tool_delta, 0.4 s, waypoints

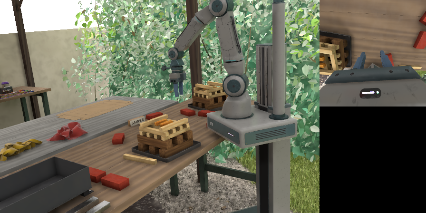R 75 369 1772, 0 100 0, 50 0 86, 44. Base. Camera 585, -2 24 97, 100 9 0

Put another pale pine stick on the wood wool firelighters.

R461583527500500552500 B500500500
